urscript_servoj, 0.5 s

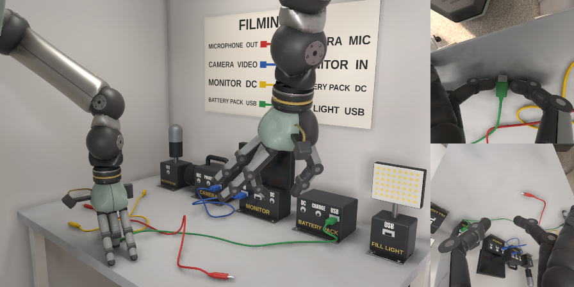R joints 110 43 -124 114 -51 0 18, 524 -170 192, 17 20 -96, -77 64 -1, 34, tips 0 -27 145, 23 100 131, 0 25 147, -23 103 129. L joints 80 41 -118 103 -57 -15 39, 446 222 0, 1 0 -100, 35 94 0, 18, tips 0 20 128, 23 -100 131, 0 -16 130, -23 -100 131. Torso joints 862. Base. Camera -12 -515 395, 72 66 -20, 68 -74 0
servoj([1.9244, 0.7521, -2.1682, 1.9957, -0.8945, 0.0013, 0.3203]) # right
rq_move(186) # right
set_thumb([0.000, -0.027, 0.145]) # right
set_index([0.023, 0.100, 0.131]) # right
set_middle([0.000, 0.025, 0.147]) # right
set_ring([-0.023, 0.103, 0.129]) # right
servoj([1.3978, 0.7071, -2.0643, 1.7899, -0.9913, -0.2611, 0.6853]) # left
rq_move(218) # left
set_thumb([0.000, 0.020, 0.128]) # left
set_index([0.023, -0.100, 0.131]) # left
set_middle([0.000, -0.016, 0.130]) # left
set_ring([-0.023, -0.100, 0.131]) # left
set_torso([0.862])
set_base([0.000, 0.000, 0.0000])

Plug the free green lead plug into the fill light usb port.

rq_move(185) # right
set_thumb([0.000, -0.028, 0.144]) # right
set_index([0.023, 0.104, 0.128]) # right
set_middle([0.000, 0.025, 0.146]) # right
servoj([1.4156, 0.7096, -2.0563, 1.8132, -1.0180, -0.2646, 0.7085]) # left
rq_move(255) # left
set_thumb([0.000, 0.012, 0.125]) # left
set_index([0.023, -0.098, 0.133]) # left
set_middle([0.000, -0.003, 0.124]) # left
set_ring([-0.023, -0.098, 0.133]) # left
set_base([0.000, 0.000, -0.0005])
